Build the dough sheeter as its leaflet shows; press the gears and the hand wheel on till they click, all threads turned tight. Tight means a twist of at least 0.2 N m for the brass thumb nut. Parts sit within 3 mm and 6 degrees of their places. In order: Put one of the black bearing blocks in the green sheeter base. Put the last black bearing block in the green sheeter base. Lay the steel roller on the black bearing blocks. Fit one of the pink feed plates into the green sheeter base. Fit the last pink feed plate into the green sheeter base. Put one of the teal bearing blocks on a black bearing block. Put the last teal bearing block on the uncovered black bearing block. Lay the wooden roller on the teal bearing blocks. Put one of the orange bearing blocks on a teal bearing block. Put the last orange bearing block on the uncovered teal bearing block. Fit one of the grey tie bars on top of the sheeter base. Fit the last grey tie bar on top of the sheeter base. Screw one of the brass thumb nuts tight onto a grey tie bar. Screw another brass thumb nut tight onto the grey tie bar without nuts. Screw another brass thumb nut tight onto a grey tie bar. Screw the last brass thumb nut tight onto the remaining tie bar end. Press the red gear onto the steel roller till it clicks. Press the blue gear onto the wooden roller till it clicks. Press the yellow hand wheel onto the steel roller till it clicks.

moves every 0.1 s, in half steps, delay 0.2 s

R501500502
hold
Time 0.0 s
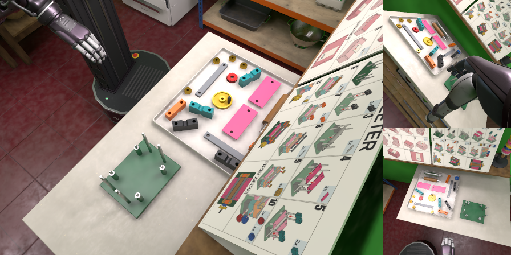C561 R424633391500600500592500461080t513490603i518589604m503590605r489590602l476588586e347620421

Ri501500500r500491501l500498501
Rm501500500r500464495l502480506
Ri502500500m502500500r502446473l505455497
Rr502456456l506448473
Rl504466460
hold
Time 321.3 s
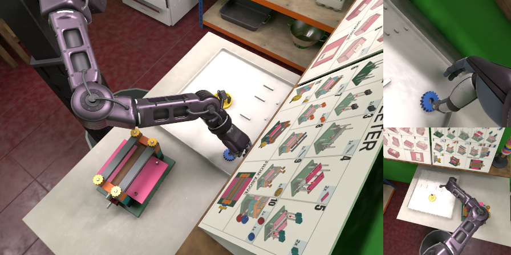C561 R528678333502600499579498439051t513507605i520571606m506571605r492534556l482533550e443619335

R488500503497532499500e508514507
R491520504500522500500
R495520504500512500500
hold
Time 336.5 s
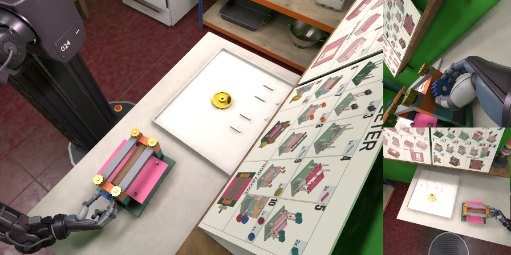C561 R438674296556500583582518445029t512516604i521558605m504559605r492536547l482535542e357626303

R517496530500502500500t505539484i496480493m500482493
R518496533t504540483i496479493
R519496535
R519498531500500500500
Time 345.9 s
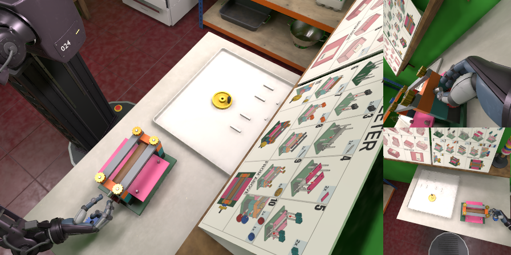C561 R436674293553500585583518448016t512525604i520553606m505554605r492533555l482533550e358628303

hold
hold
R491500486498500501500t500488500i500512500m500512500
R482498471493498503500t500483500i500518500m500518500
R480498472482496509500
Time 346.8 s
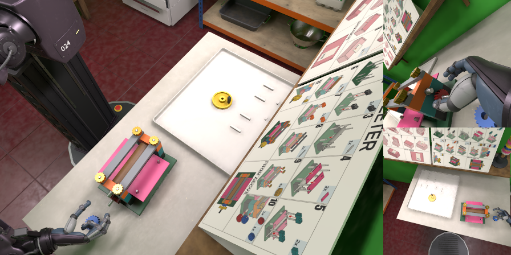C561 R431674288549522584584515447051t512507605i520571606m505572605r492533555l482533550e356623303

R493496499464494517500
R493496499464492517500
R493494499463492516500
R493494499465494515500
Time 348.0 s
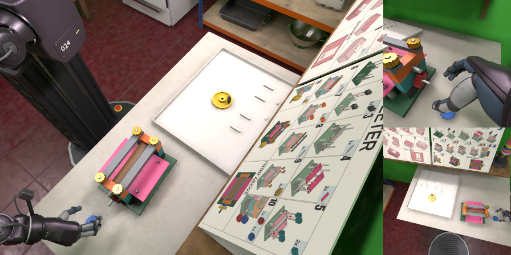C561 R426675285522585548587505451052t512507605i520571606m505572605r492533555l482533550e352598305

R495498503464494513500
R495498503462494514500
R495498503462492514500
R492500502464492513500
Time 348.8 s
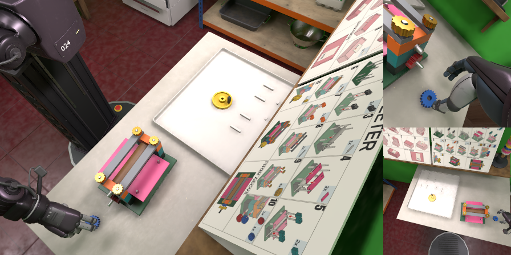C561 R423677284503600501591498459052t512507605i520571606m505572605r492533555l482533550e362580307

hold
hold
hold
R501514502
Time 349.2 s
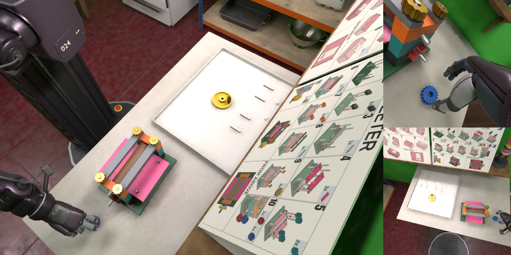C561 R422680284503600499591497459052t512507605i520571606m505572605r492533555l482533550e365582306

R501532502e513524489
R501544502501500502500e511534486
R499546503e508540485
R501544502498500501500
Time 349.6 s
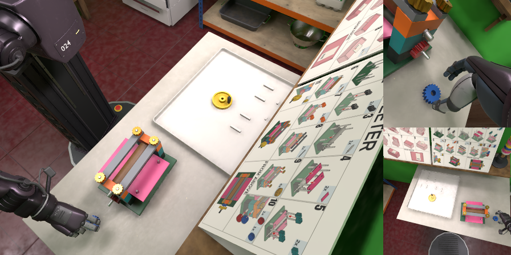C561 R422685284502600499591498459052t512507605i520571606m505572605r492533555l482533550e366585304

R501536502
R501522502
hold
hold
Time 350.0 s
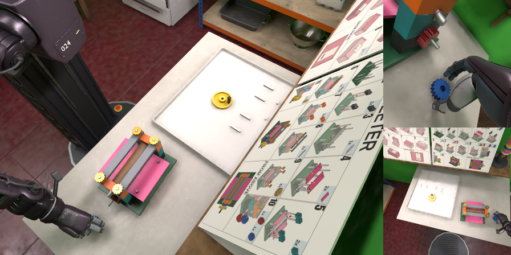C561 R422692284502600498591498459052t512507605i520571606m505572605r492533555l482533550e367592302

hold
Rt500505500i500496500m500495500
hold
Rt500505500i500496500m500495500
Rt500504500i500495500m500495500
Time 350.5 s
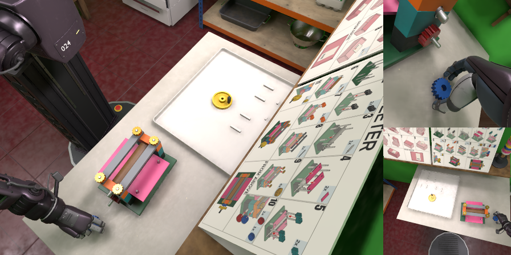C561 R422693284502600498591498459045t512510605i520568606m505568605r492533555l482533550e367592302

Rt500504500i500495500m500495500
Rt500504500i500495500m500495500
Rt500504500i500494500m500495500
Rt500504500i500494500m500495500
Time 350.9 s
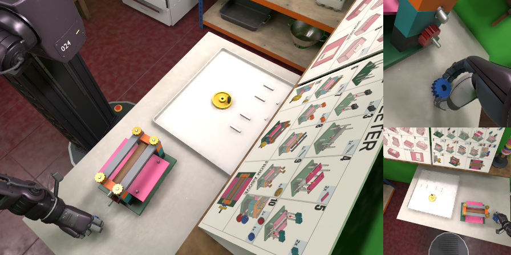C561 R422693284502600498591498459037t512514605i520564606m505563605r492533555l482533550e367592302

Rt500500499i500499500m499500500
Rt501516497i499493498m500494498r500501499l500500499
Rt503531490i498486496m500488495r500500498l500500498
Rt505540483i498479493m500482492r500500497
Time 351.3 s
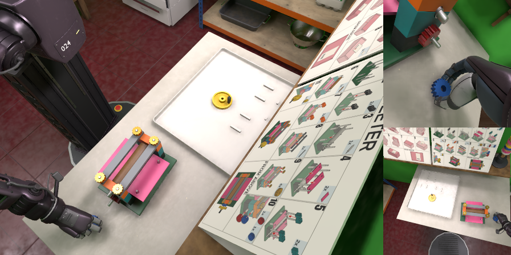C561 R422693284502600498591498459034t512514604i520561606m505561605r492533555l482533550e367592302

R501486502l501500498
R501462502t505539483i497477492m499480492r500500498l501500498
R503446501505500497500r500500498
R503446501517504494500r500500498l500500498
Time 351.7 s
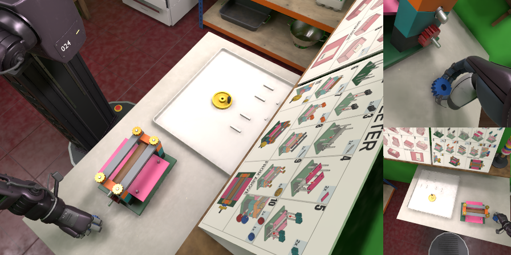C561 R422691284502600499591498459029t512518604i521560605m506560605r492534553l483533548e367589302

R504462500529506491500
R505478497535506490500t506539482m498481492r500500498l500500498
R505490497539506488500
R506494499538508486500
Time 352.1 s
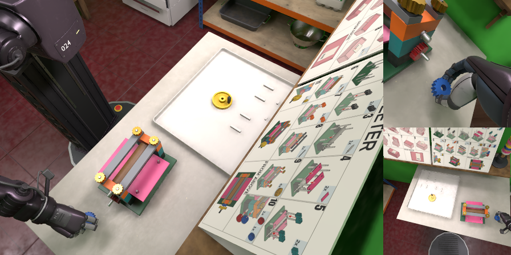C561 R423682284507599512590499457029t512518604i520560605m506559605r492533551l482533546e358589304

R508494498538508486500r500501498l500501499
R508492498538508486500
R509492500537506484500
R508494498539508483500
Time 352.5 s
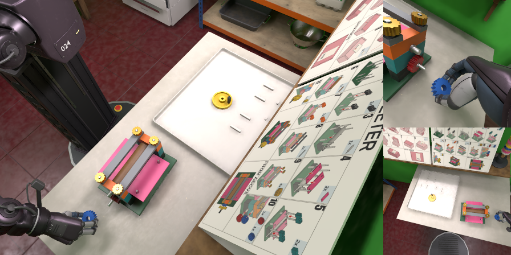C561 R424680284517591537588503453029t513518604i519560605m504559605r492534549l482534544e352599304

R506494499539508483500t504539482r499501499l500501499
R506494499537508484500
R507496501537508484500
R507496501537508484500
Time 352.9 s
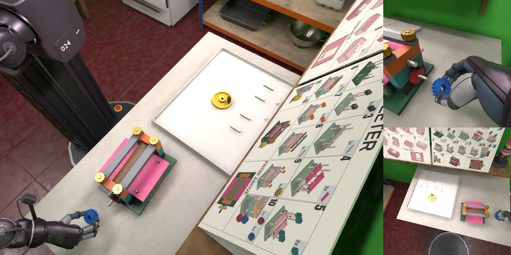C561 R426679284529576559586507449029t513518604i519560605m504559605r492535547l482535543e352606303

R506496499537508484500
R506496499537506484500
R507496501538506482500
R506496504538508482500
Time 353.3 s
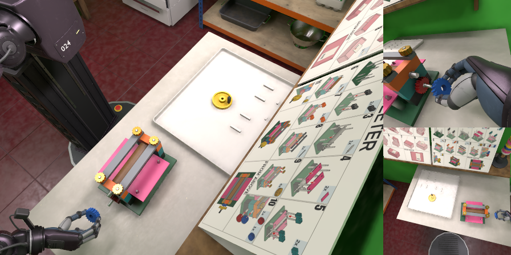C561 R428677284539555574584511447029t512518604i519560605m504559605r491535547l482535543e354614303

R506498504536508483500
R506498504536508483500
R510496506536508483500
R512496512538508482500
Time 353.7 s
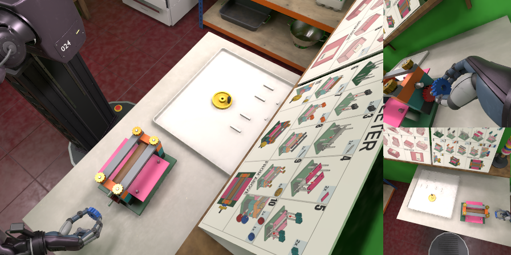C561 R429676285549529582583514446029t512518604i519560605m504559605r491535547l482535543e356622303

R519496522532506484500
R527498538522504490500
R525498539511502495500
hold
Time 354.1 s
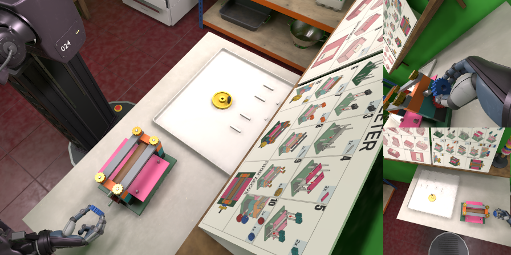C561 R433674289555502584582518446029t512518604i519560605m504559605r491535547l482535543e358628303

hold
hold
R506500513t503539482r500501500
R513502523
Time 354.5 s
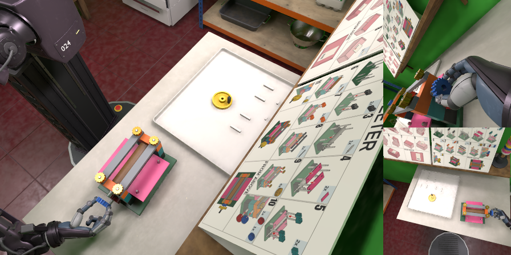C561 R435674291555500584582518446029t512518604i519560605m504559605r491535547l482535543e357628303

R514502524
R512500521
R512500521
R513500523
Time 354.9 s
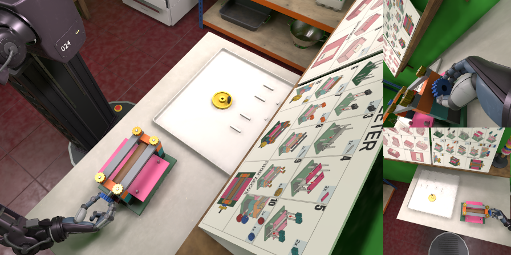C561 R437675295555500584582518446029t510518604i519560605m504559605r491536547l482535543e357627303

R510500515
hold
hold
R502500504t504531489i499483495m500486494
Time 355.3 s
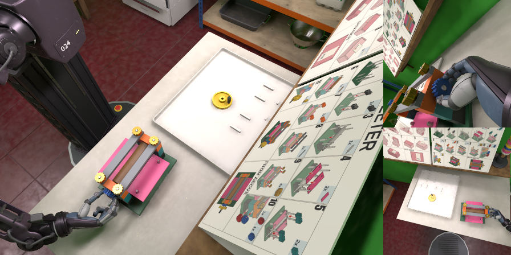C561 R438674297555500584582518446029t510518604i520560605m504559605r491536547l482535543e357627303

R501500502t501511498i500494499m500495499
Rt500499500i500501500m500501500
Rt500497500i499503500m500503500
Rt500496500i499505500m500505500
R500500500t501490500i500512500m500512500r500500501l500499501
R495498494t502492500i500508500m501508500r500498505l500498505
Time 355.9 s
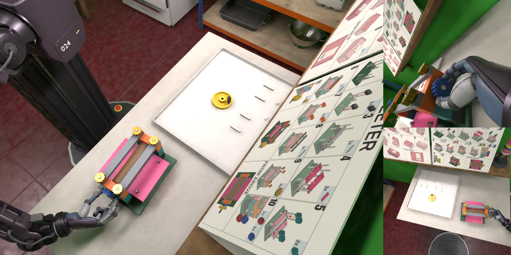C561 R439675297555500584582518446036t510514604i519563605m504562605r491536547l482535543e357627303

R491498486500498500500t502496500i501503500m501504500r500499504l500499503
R488498484498496501500t501500500
R489498486t501502500r500500502l500500501
R494498492500498500500
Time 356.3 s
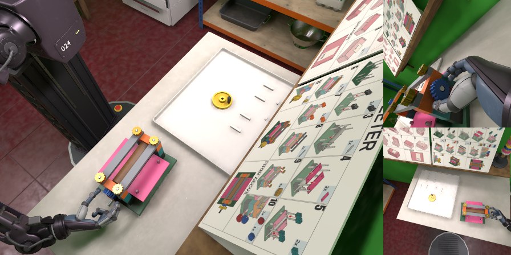C561 R437674295554501584583518447049t512508604i520570606m505570605r492535551l482534546e357628303

hold
R500500500r500500502l501500501
Rl501500501
Rr500500502l501500501
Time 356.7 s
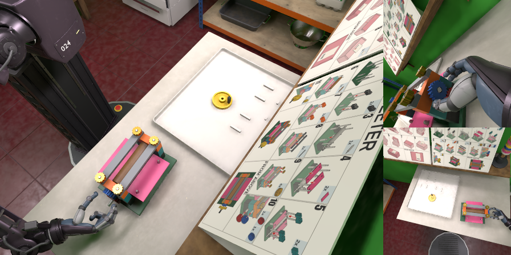C561 R436674294553500585583518448048t513509604i520570606m505570605r492534553l482533548e358628303

Rt500512500i500489500m500488500l500500502
hold
Rt500511500i500487500m500488500
Rt500509500m500495500
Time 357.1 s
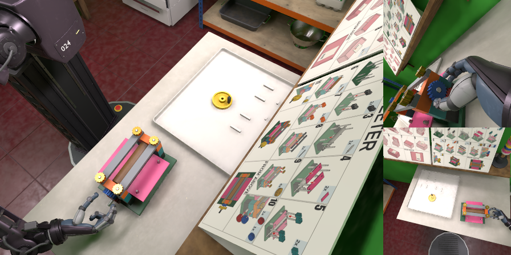C561 R436674293553500585583518448032t513517605i520562606m505561605r492534555l482533549e358628303

Rt500503500i500494500m500495500
Rt500503500
Rt500504499i499496499m500497499
Rt502518494i499490496m500492496r500500499l501500499
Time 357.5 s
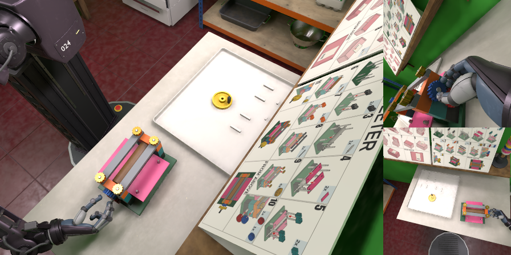C561 R436674294553500585583518448017t513524605i520553606m505554605r492534555l482533550e358628303

R503498505t500506499i500497499m500497499r500499500l501500500
R508498512t501513495i499494498m500493498r500500498l500500498
R510498515t499491503i501506502m500504502r500500501l500500501
R511500517
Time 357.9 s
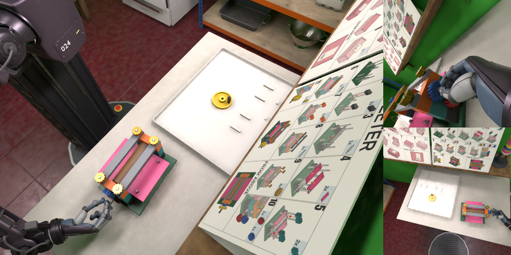C561 R436674294553500585583518448001t513535602i519547604m505549603r492534554l482533549e357628303

R510500515l500500501
R509500518
R511498523t499493502i500504501
R515498526t499492502i500505501m501501501
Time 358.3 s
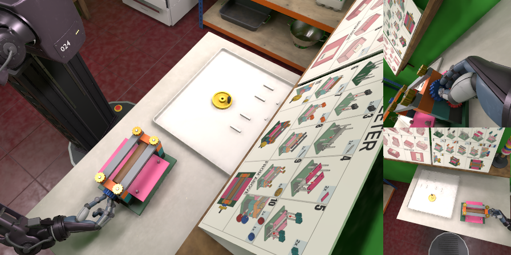C561 R437674295554500584583518447007t513531603i520550604m505552604r492534555l482533550e357627303

R516498528t499491502
Rt499491502i500506502m501502502
R510498522t498489503
R505498511i501506502
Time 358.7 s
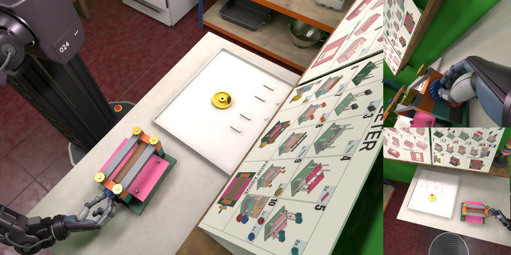C561 R437674296554501584583518447007t514531603i519550604m506552604r492534555l482533550e357627303

R497500499t498488503i501507502m500503502
R491500491t498487502i501507502
R489500487t498489501
Rt499497500i500499500m500500499
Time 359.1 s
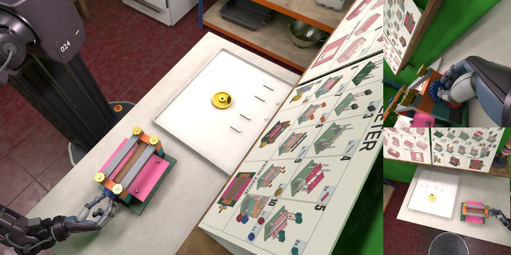C561 R437674295553501585583518448020t512522606i520556606m506554606r492534555l482533550e358628303

Rt501505499i500496499m500499499
Rt501507499
Rt501506499m500499500
Rt501497500i500505500m500506500
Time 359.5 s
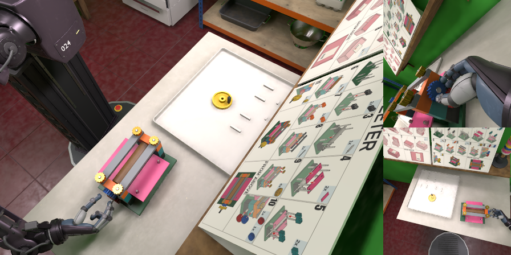C561 R436674294553500585583518448017t512523605i520554606m506553605r492534555l482533550e358628303

Rt500485500i500516500m500517500
hold
hold
hold
